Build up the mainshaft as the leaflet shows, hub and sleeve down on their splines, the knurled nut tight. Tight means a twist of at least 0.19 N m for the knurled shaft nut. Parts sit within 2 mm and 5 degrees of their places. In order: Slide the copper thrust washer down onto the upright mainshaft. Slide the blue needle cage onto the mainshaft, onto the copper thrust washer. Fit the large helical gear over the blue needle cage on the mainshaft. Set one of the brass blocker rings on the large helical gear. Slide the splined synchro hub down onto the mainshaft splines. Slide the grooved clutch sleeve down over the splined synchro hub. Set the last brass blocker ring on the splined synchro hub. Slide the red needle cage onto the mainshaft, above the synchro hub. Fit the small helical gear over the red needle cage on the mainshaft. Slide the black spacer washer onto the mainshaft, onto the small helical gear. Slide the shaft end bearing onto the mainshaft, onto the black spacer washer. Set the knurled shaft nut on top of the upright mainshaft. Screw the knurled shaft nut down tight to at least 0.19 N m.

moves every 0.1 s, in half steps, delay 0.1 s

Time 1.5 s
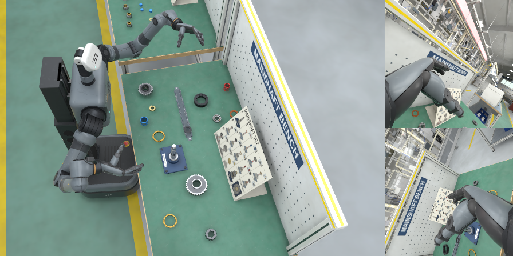C561 R455864418566505575568538437096t517487622i529606624m506607625r482607621e368932416 L517861579510519402406533496096t517513622i529394624m506393625r482393621e434934627

hold
R500496500 L500496500
R500488500e500488500 L500488500e500488500
R500478500e499476503 L500478500e500476500
R500466500e499466503 L500466500e497466499
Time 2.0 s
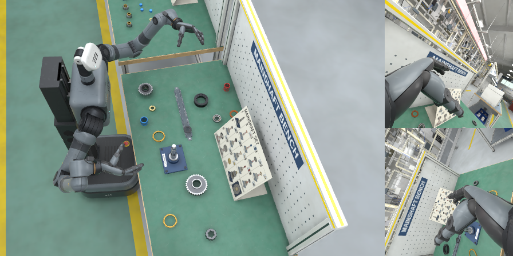C561 R455862418566505575568538437096t517487622i529606624m506607625r482607621e368931415 L517859579510519402406533496096t517513622i529394624m506393625r482393621e434933627

R498458501e500458500 L498458501e500458500
R500448500e502452495 L500450500e504452503
R500448500e502450492 L500448500e505452502
R500454500e501456497 L500452500e503456501
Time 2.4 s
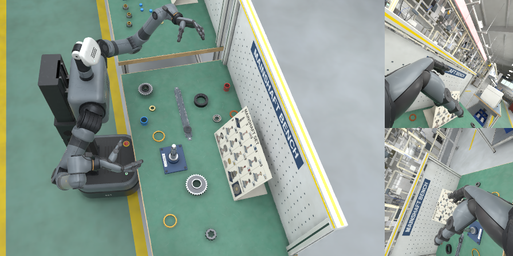C561 R455852418566505575568538437096t517487622i529606624m506607625r482607621e368922415 L517849579510519402406533496096t517513622i529394624m506393625r482393621e435924627

R500458500e500460500 L500458500e500458500
R500458500e500460500 L500460500e500460500
R500462500e500462500 L500462500e500462500
R500464500e499464503 L500464500e499464498
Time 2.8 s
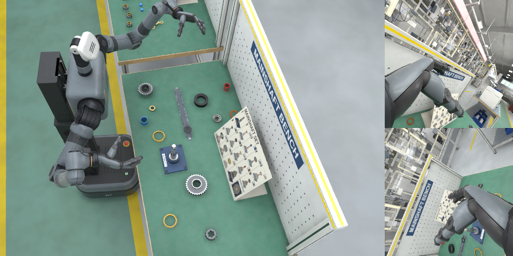C561 R455842418566505575568538437096t517487622i529606624m506607625r482607621e368912414 L517839579510519402406533496096t517513622i529394624m506393625r482393621e435915627

R500462500e499462503 L500462500e499462498
R500458500e500460500 L500458500e500458500
R498458501e500460500 L498458501e500458500
R498460501e498460501 L500460500e498460501
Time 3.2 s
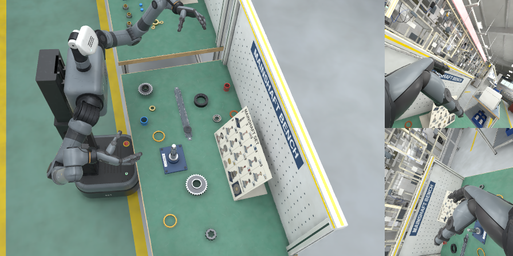C561 R455834418566505575568538437096t517487622i529606624m506607625r482607621e368903414 L517831579510519402406533496096t517513622i529394624m506393625r482393621e435906627

R500460500e500460500 L500460500e500460500
R500460500e500460500 L500460500e500460500
R500462500e501462502 L500460500e500460500
R500462500e501462502 L500462500e498460501
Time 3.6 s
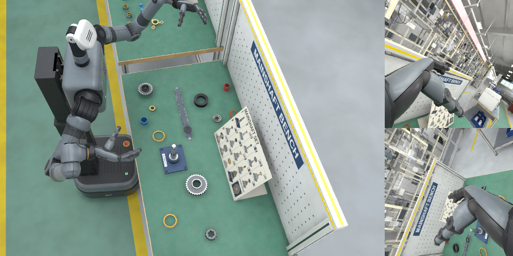C561 R455825418566505575568538437096t517487622i529606624m506607625r482607621e368895414 L517822579510519402406533496096t517513622i529394624m506393625r482393621e435897627

R500462500e499462503 L500464500e497462499
R500468500e497466506 L500468500e495466498
R500480500e498478505 L500480500e496476497
Re499490503 L498492501
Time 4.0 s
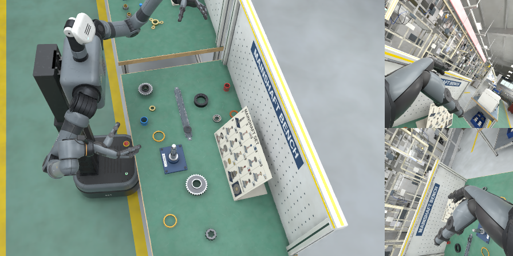C561 R455818418566505575568538437096t517487622i529606624m506607625r482607621e368886415 L517814579510519402406533496096t517513622i529394624m506393625r482393621e434889627

R500498500
hold
hold
R500498500 L500498500
hold
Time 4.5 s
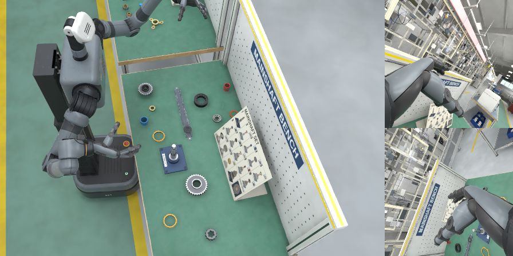C561 R455817418566505575568538437096t517487622i529606624m506607625r482607621e368885416 L517814579510519402406533496096t517513622i529394624m506393625r482393621e434888627

B500500495
B500500485
B500500472
L500498496 B500500460
R498500496 B500500450
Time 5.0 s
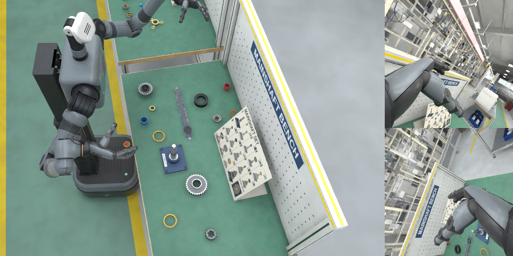C561 R451817416569505572565538435096t517487622i529606624m506607625r482607621e364885416 L519814574507519402406533500096t517513622i529394623m506393625r482393621e438888624

R496500497 L500498496 B500500442
L501500497 B500500436
B500500430
B500500425
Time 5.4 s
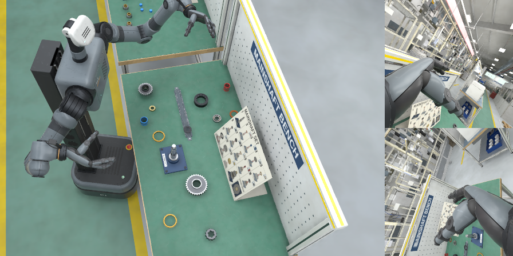C561 R431817405580505559553538424096t517487622i529606624m506607625r482607621e346885420 L525814549490519402407533516096t517513622i529394623m506393625r482393621e455887613

R497500499 B500500422
B500500422
B500500424
R500498500 B500500427
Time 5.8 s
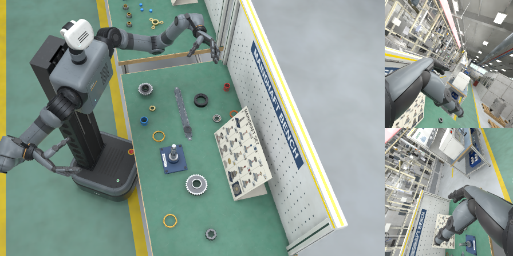C561 R402817396592505539534538414096t517487622i529606624m506607625r482607621e323885431 L528814514468519407413533537096t517513622i529394623m506393625r482393621e473887593

B500500432
B500500438
R501500502 B500500447
B500500456
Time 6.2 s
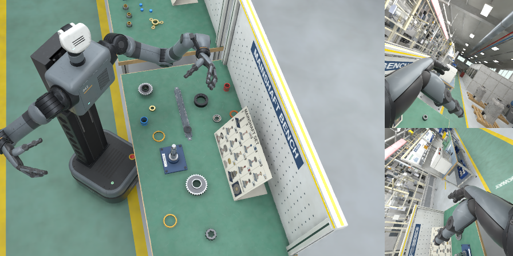C561 R375817394598505519516538409096t517487622i529606624m506607625r482607621e305885445 L522814484449519416423533554096t517513622i529394624m506393625r482393621e486887572

R503500501 B500500467
L502500504 B500500478
B500500490
R504498503 L503500505 B504500504
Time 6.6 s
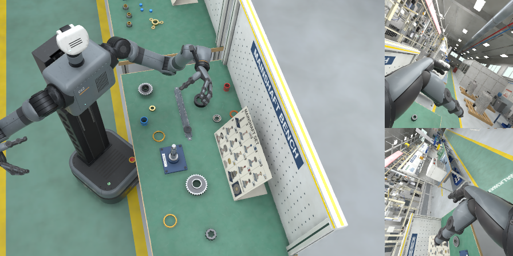C561 R361817395600505508506538408096t517487622i529606624m506607625r482607621e297885454 L517814468440519422429533563096t517513622i529394623m506393625r482393621e490887560

L502500504 B515500520
R505500497 B528501538
R516502491 L513506495 B539502552
B546503562
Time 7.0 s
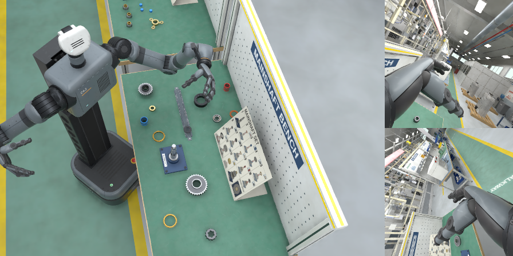C561 R370817392599504513510538408096t517487622i529606624m506607625r482607621e305885446 L523813473444519419426534559096t517513622i529394624m506393625r482393621e493887562

B550503565
L503500505 B551503565
B548503561
B542502553
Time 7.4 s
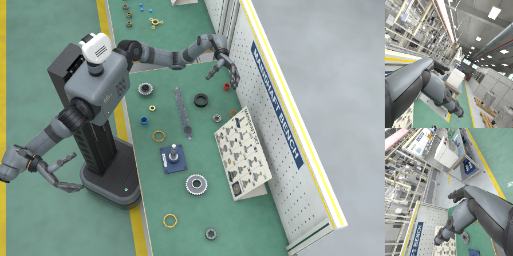C561 R418817380594505532528538412096t517487622i529606623m506607625r482607621e340885421 L551814490461519410416533543096t517513622i529394623m506393625r482393621e501887572

B531501539
B519501522
L488494500
R482498501 L484492500
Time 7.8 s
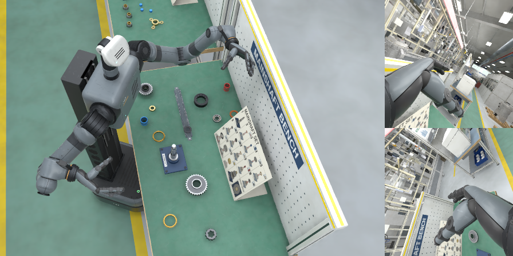C561 R449817378589505544539538416096t517487622i529606623m506607625r482607621e365885408 L566815504473519406411532532096t517513622i529394623m506393625r482393621e506887579

L486494499
hold
hold
R510500501
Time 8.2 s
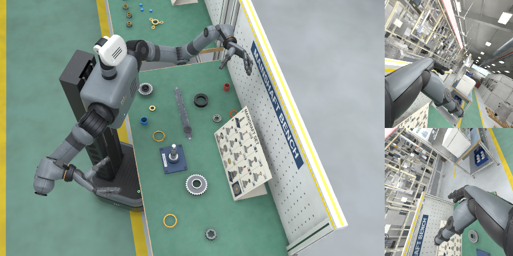C561 R445817378590505544539538416096t517487622i529606623m506607625r482607621e365885408 L563813503473519406411533532096t517513622i529394623m506393625r482393621e506887579

hold
hold
hold
hold
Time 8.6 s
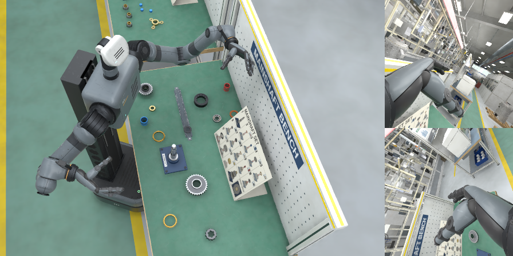C561 R446817378590505544539538416096t517487622i529606623m506607625r482607621e365885408 L565814503473519406411533532096t517513622i529394623m506393625r482393621e506887579

hold
Lm500509501r500504501
Lm500534493r502523500
Li500501500m500555472r505557482
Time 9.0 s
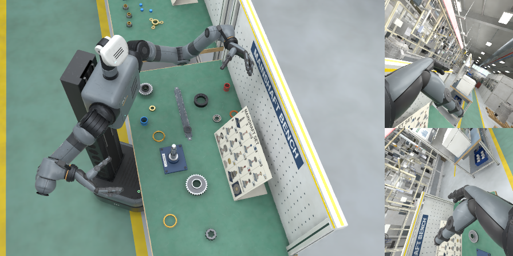C561 R446817378590505544539538416096t517487622i529606623m506607625r482607621e365885408 L565814503473519406411533532096t517513622i529394623m506395625r482394621e506887579

Lm500548458r504559456
Lm500525463r502537451
Lm500508481
Lm500502493
